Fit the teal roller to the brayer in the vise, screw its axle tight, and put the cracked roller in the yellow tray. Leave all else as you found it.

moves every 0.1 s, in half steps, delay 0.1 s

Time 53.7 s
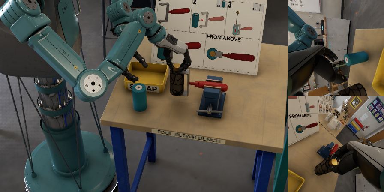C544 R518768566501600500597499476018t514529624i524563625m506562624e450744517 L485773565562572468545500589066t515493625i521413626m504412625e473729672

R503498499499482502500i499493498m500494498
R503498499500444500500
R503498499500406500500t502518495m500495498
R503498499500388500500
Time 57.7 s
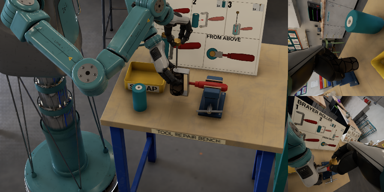C544 R518741566501600500583499556018t514530624i524564625m506563625e454723502 L518781566564577502498500600042t516483624i521425625m504427625e470733658

L481500505
R498500499 L463498510
L445494520500502500500
R496498500 L435484530500506500500
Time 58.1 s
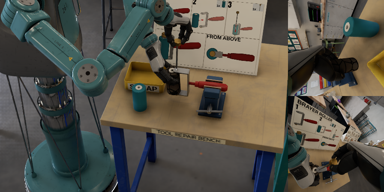C544 R518742565501600500583499556018t514530624i524564625m506563625e454723502 L511781568564576501498500600042t516483624i521425626m504427626e469736662

L435468552500514500500
Rt501515496i498491497 L441458574500522500500e512478596
L444474588500526500500e503474610
L443496589500526500500e490482609
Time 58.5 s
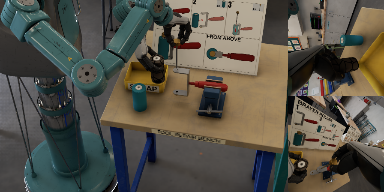C544 R518742565501600500583499556018t514530624i524563625m506563625e454723502 L499775579564576494510500600042t516483624i521425626m504428626e470735675

L450512575500522500500e481490589
L462518554502516501500
L481512528
hold
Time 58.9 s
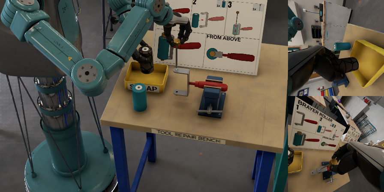C544 R518741566501600500583499556018t513530624i524563625m506563625e454723502 L490778593563576485524500597042t516483624i521425626m504428626e466732695

L500500500
hold
Lt499484497i500512498
L500512500
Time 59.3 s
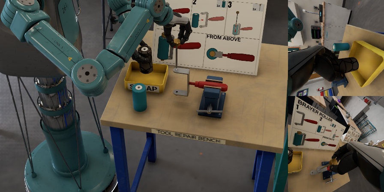C544 R518741565501600500583499556018t513530624i524563625m506563625e454723502 L490778593563576485524500597042t516483624i521425626m504428626e466732695

L500534500
L499550502
L499550502
L500544500t500492499i500506499m500503499
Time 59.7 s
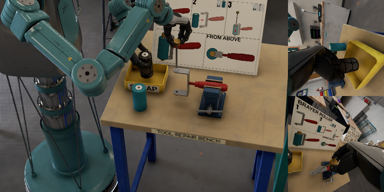C544 R518741565501600500583499556018t513530624i524563625m506563625e454723502 L490785594563577485523499597042t514483624i521426626m504428626e464736695

L500534500t501500500i499500500m500501500
L500522500t500501500i500499500m500499500
Lt500501500i500498500m500498500
L497502501t499501500i500498500m500497500
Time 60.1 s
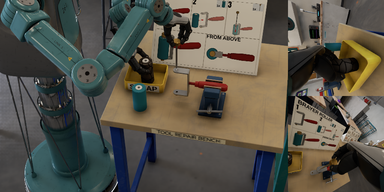C544 R518741566501600500583499556018t513530624i524563625m506563625e454723502 L490792593563576485524500597045t515486624i521424626m504427626e462739694

Lt500502500i500497500m500497500
Lt500508500i500492500m500490500
Lt500510500i500490500m500487500
Lt500506500m500490500
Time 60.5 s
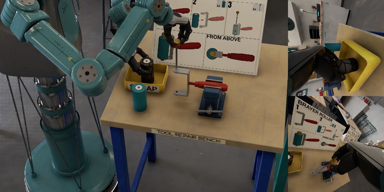C544 R518741566501600500583499556018t513530624i524563625m506563625e454723502 L490792594563576485524500597056t515490624i521418626m504419626e462740694

hold
L493490503
L478472505
L462458505498502499500
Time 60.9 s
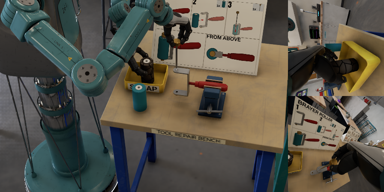C544 R518741565501600500583499556018t513530624i524563625m506563625e454723502 L489790594563577485524500597067t514494624i521413626m504412626e462740694

L448454501
L436470486499506495500
L425498466496510491500
L428518445496514488500
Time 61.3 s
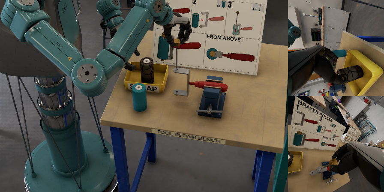C544 R518741566501600500583499556018t513530624i524563625m506563625e454723502 L475784591565574481528500596067t514494624i521413626m504412626e459743694

L443528428495516485500e485544440
L471530417494516482500e495530431
L499528413495516485500e502518428
Rt503516496 L517524422496514488500e506508436
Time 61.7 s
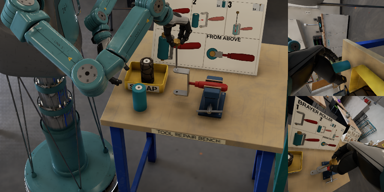C544 R518741565501600500583499556018t513530624i524563625m506563624e454723502 L468789574570565471538500592067t515494624i521413626m504412626e457750680

L521518438496510491500
L514510462497508493500
L508504484
hold
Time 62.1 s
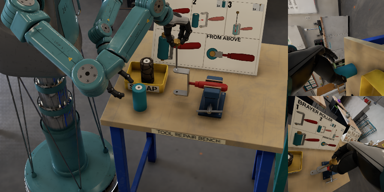C544 R518741565501600500583499556018t514530625i524563625m506563624e454723502 L471792565571561466544500590067t515494624i521413626m504412626e458750673

hold
hold
hold
L513512494
L528524489
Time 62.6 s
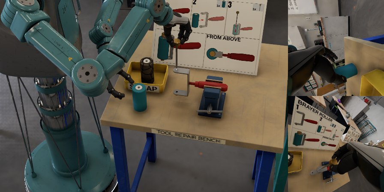C544 R518741566501600500583499556018t514530625i524563625m506563624e454723502 L472793564571561466544500590067t515494624i521413626m504412626e458750673

L535528484
L535528484
L532526487
L527524486t501497500i500501500m500503500
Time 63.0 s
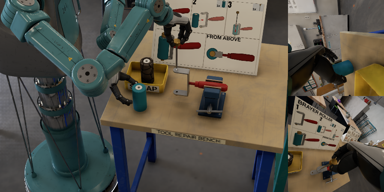C544 R518741565501600500583499556018t514530625i524563625m506563624e454723502 L479798561571561466544500590067t515494624i521413626m504412626e458750669

L523522489t501491500i500507500m500509500
L521520489t500488500i500511500m500512500
L513512494t500488500i500511500m500513500
Lt500490500i500512500m500508500
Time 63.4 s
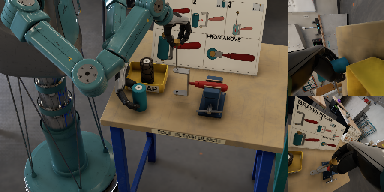C544 R518741565501600500583499556018t514530625i524563625m506563624e454723502 L484802559571561466544500590046t515484624i521422626m504424626e458750665

Lt500501500i500500499m500506499
Lt500497499i500504499m500502499
L502500501t501490498i499507498m500503498
Lt501483497i499510498m501504498
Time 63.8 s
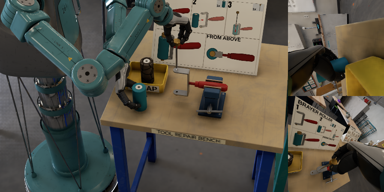C544 R518741565501600500583499556018t514530625i524563625m506563624e454723502 L484802559571561466544500590043t515483624i521424625m504426626e458750665

Lt501485498
Lt501484498i500511499m500506499
hold
hold
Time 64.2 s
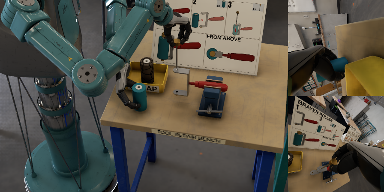C544 R518741565501600500583499556018t514530625i524563625m506563624e454723502 L484802559571561466544500590042t515482624i521424625m504426625e458750665

Lt501485497
L502492501500498500500
L504480500500494500500
L512474500498486499500
L520478503499478497500
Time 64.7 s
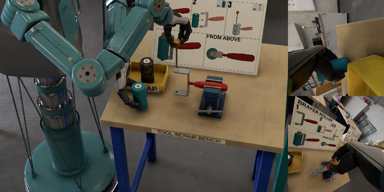C544 R518741566501600500583499556018t514530625i524563625m506563624e454723502 L485800559572561468541500591042t516482624i521424626m504427626e458750665

L526482504498470496500
L530484504499466495500
L532486505499464495500
L532484505499464495500
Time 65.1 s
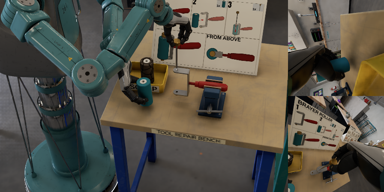C544 R518741565501600500583499556018t514530625i524563625m506563624e454723502 L491796561579559484520500598042t516482624i521424626m504427626e452755662

Rt501516495m501494498 L532484505499464495500e482508468
L532484505499464495500e496496465
L535484505499464495500e498492461
L533484504499466495500t499484497i499511498e496492460
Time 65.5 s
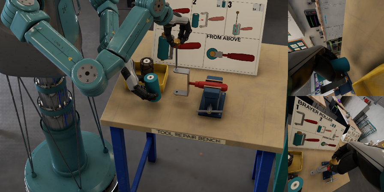C544 R518741566501600500583499556018t513530625i524563625m507563625e454723502 L497794562582557502497500600042t516482624i521424626m504427626e450756657

L528486503499470495500e500488462
L521488504499476495500e504486470
L514492504499484497500e504490479
Le502496489
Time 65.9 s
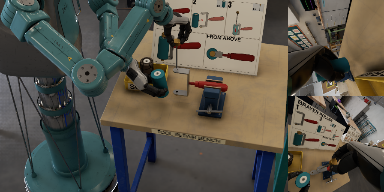C544 R518741565501600500583499556018t513530625i524563625m507563625e454723502 L504791564582553521474502596042t515482624i521424626m504427626e450753648

hold
hold
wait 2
Rt503516495
hold
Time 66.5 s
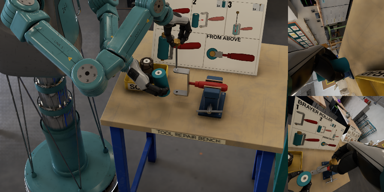C544 R518741565501600500583499556018t513530625i524563625m507563625e454723502 L504790564581553522472502596042t515482624i521424626m504427626e450753648

hold
L510500499498500503500
R502498501 L521500501499500506500
L522500502499500506500
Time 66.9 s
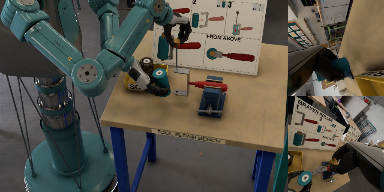C544 R518741565501600500583499556018t514530624i524563625m507563625e454723502 L506791564581555522472502596042t515482624i521424626m504427626e451753648

L518502502
L512504503
L507504500
L506502501
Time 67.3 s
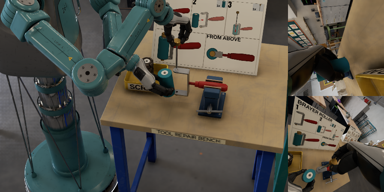C544 R518741566501600500583499556018t514530624i524563625m507563625e454723502 L509791565579557522472502596042t515482624i521424626m504427626e452751648

L506500501499500502500
L509498501499500506500e513490501
L513496501499500509500e521484501
L517496503498500511500e522480502
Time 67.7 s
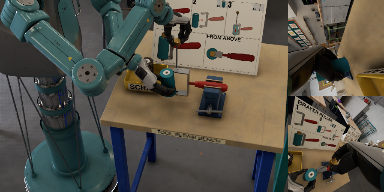C544 R518741566501600500583499556018t514530624i524563625m507563625e454723502 L511791565577559522472501596042t514482624i521424626m504427626e454750648

L517496503498500511500e520480503
L518498502499500509500e514484499
L518498502500500507500e511490497
L518498502500500504500e513488498
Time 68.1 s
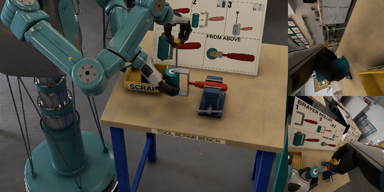C544 R518741566501600500583499556018t514530624i524563625m507563625e454723502 L514791565574564521472500596042t514482624i521425626m504427626e457747648

L518498502e514484499
L515500502499500502500e513484498
L511500502e510486499
Le507492500
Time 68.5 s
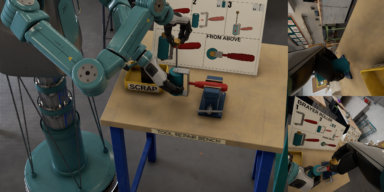C544 R518741566501600500583499556018t514530624i524563625m507563625e454723502 L517791566572566521472500596042t514482624i521425626m504427626e460743648

hold
hold
hold
hold
hold
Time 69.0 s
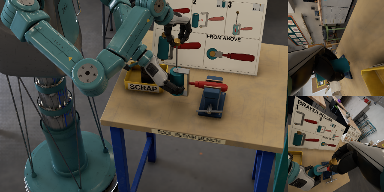C544 R518741566501600500583499556018t514530624i524563625m507563625e454723502 L518791566572566521472500596042t514482624i521424626m504427626e461743648

hold
L502500501
hold
R500502500 L502500501501500498500
R500504500500498500500
R500506500500488500500
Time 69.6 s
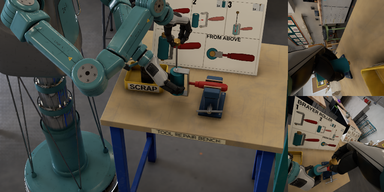C544 R518742566501600500583499556018t514530624i524563625m507563625e454723502 L518791566573565521472500596042t514482624i521424626m504427626e461743648

R500508500500478500500 Lt502484497
R500508500500472500500
R500508500500472500500
R500508500500472500500
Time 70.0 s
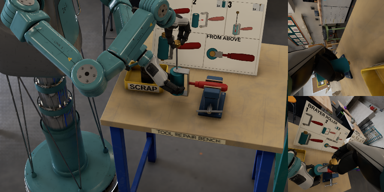C544 R518743566501600500571499570018t514530624i524563625m507563625e454723502 L518791566573565521472500596042t515482624i521425626m504427626e460743648

R500506500500472500500
R500504500499472502500
R500502500500472500500 L499500497
R500500500500472500500t504516495i499492498m499493497 L501500498
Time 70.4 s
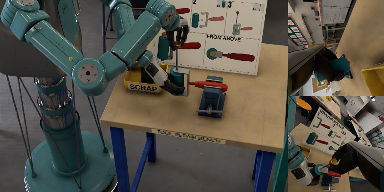C544 R518744566501600500557500582018t514530624i524563625m507563625e454723503 L518791566573565521472500596042t515483624i521425626m504427626e460743648

R500500500500474500500
R500500500500482500500
R500500500
hold
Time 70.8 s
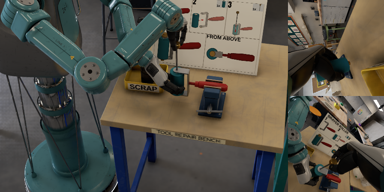C544 R518745566501600501543499590018t516530624i524564625m506563624e456723504 L518791566573565521472500596042t515483624i521425626m504427626e460743648

Rt501515495i498491497 L500500500
hold
hold
R500524500500486500500
R500548500499470502500
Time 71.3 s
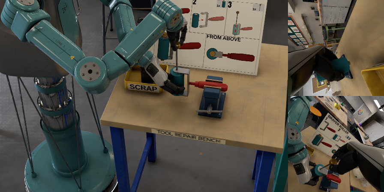C544 R518745566501600501543499590018t515530624i524564625m506562624e456723504 L518791566573565521472500596042t515483624i521425626m504427626e460743648

R501566498499462502500 L498500499
R503568499498462499500
R501568498498462499500
R500562500500462500500
